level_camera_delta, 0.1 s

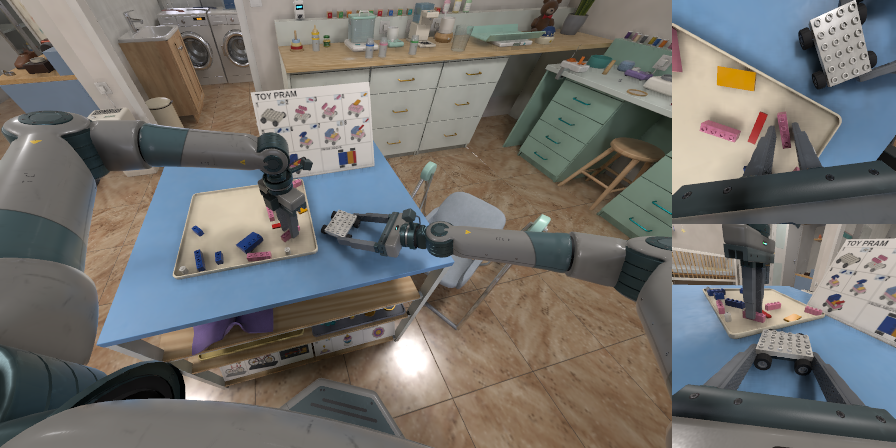R 42 553 463, -84 35 43, 45 0 89, 95. L -138 545 452, 0 100 0, 76 0 -65, 30. Base. Head 12 49. Camera 1374, 0 75 66, 100 0 0

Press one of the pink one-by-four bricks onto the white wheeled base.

R500501500500500500490 L500504500500500500470 B500500500
